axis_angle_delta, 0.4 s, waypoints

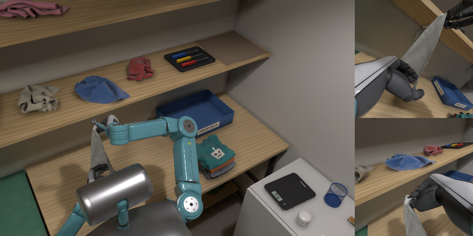R 518 -93 423, 59 47 -66, 63 -78 0, 0, tips 15 44 123, 22 51 126, 4 44 124. L 442 -95 244, 23 -94 -26, -97 -24 0, 31, tips 15 -23 124, 21 -68 125, 4 -70 125. Base. Camera -441 179 1311, 63 -43 -65, -54 -84 4

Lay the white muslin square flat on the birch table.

right position: 0.0 0.0 0.0; thumb: 0.5 3.1 -1.7; index: -0.4 -2.6 -1.3; middle: 0.1 -0.8 -0.6
left gripper: 1.8; thumb: 0.0 -0.6 0.0; index: 0.0 0.9 0.0; middle: 0.0 0.7 0.0
